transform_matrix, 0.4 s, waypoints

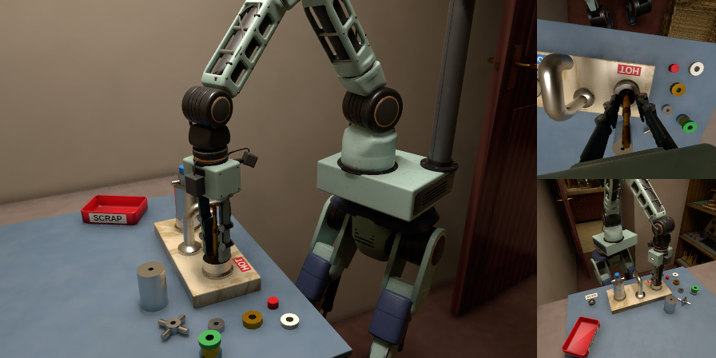R 489 -39 100, -1 0 -100, -3 100 0, 32. Base. Camera 992 601 581, -66 -65 -39, -70 71 0
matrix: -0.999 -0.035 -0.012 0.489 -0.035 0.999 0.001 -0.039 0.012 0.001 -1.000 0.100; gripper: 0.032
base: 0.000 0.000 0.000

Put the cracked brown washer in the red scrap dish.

matrix: -0.999 -0.035 -0.011 0.490 -0.035 0.999 0.002 -0.041 0.011 0.002 -1.000 0.228; gripper: 0.000
